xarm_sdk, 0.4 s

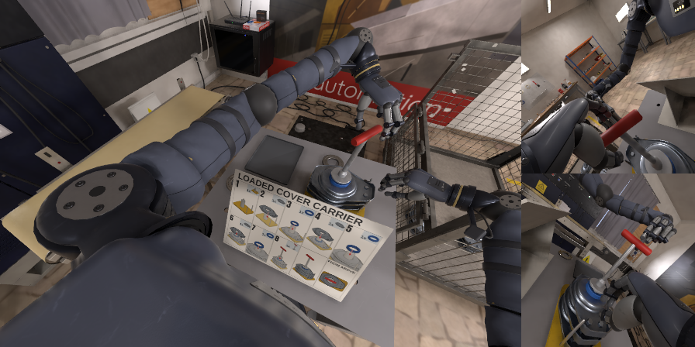R 579 -93 872, 4 47 -88, 8 88 47, 10, tips 15 35 124, 24 60 126, 6 59 125, -10 40 66, -22 39 60. L 605 41 1029, -11 -27 -95, 37 88 -30, 64, tips 15 -7 124, 24 -87 126, 7 -87 125, -10 -40 66, -22 -39 59. Base. Head 38 54. Camera 108 45 1356, 46 36 -81, 62 -79 0
right.set_servo_cartesian([579.3, -93.4, 871.6, 151.8, -0.1, 174.6])
right.set_gripper_position(86)
right.move_thumb(15.0, 34.6, 124.4)
right.move_index(24.1, 59.6, 125.6)
right.move_middle(6.1, 58.9, 125.4)
right.move_ring(-9.9, 40.0, 66.0)
right.move_little(-21.6, 38.8, 59.5)
left.set_servo_cartesian([605.0, 40.7, 1028.6, -162.7, 0.1, 157.1])
left.set_gripper_position(571)
left.move_thumb(14.7, -7.2, 124.4)
left.move_index(23.6, -86.6, 125.6)
left.move_middle(6.6, -86.7, 125.0)
left.move_ring(-10.1, -40.0, 66.1)
left.move_little(-21.7, -39.2, 59.4)
base.move(0.0, 0.0, 0.0)
head.move(38.0, 53.9)

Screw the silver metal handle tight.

right.set_servo_cartesian([579.4, -93.6, 871.5, 151.8, -0.1, 174.6])
right.set_gripper_position(89)
right.move_thumb(15.4, 33.9, 124.9)
right.move_index(23.4, 59.4, 126.0)
right.move_middle(6.1, 59.1, 125.5)
right.move_ring(-9.7, 40.2, 65.6)
right.move_little(-21.4, 38.8, 59.5)
left.set_servo_cartesian([618.0, 23.1, 1031.8, -159.8, 0.0, 160.0])
left.set_gripper_position(684)
left.move_thumb(14.7, -0.9, 124.4)
left.move_index(23.5, -92.7, 125.6)
left.move_middle(6.6, -92.7, 125.0)
left.move_ring(-10.1, -39.8, 65.4)
left.move_little(-21.5, -39.1, 59.5)
base.move(0.1, 0.0, 0.0)
